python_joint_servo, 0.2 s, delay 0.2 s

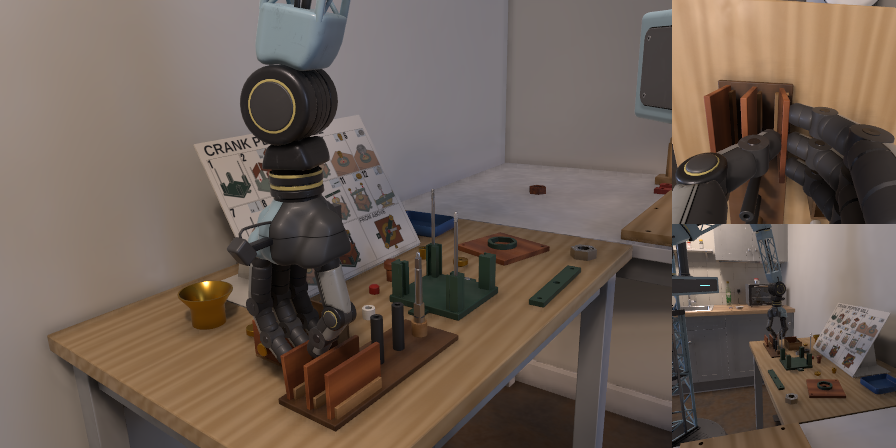R joints -61 53 2 112 -4 15 18, 336 518 888, 0 0 -100, 67 74 0, 1, tips 0 -13 175, 30 11 178, 0 11 178, -30 11 178. Torso joints 694. Base. Camera -302 478 1212, 96 0 -28, -2 -100 -6
arm.servo_j([-1.059, 0.927, 0.026, 1.952, -0.076, 0.265, 0.316])
arm.gripper.move(0.001)
arm.move_thumb(0.000, -0.013, 0.175)
arm.move_index(0.030, 0.011, 0.178)
arm.move_middle(0.000, 0.011, 0.178)
arm.move_ring(-0.030, 0.011, 0.178)
torso.move(0.694)
base.move(0.000, 0.000, 0.000)

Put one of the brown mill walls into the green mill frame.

arm.servo_j([-1.038, 0.871, 0.032, 1.971, -0.079, 0.302, 0.302])
arm.gripper.move(0.000)
arm.move_thumb(0.000, 0.000, 0.169)
arm.move_index(0.030, 0.004, 0.175)
arm.move_middle(0.000, 0.004, 0.175)
arm.move_ring(-0.030, 0.004, 0.175)
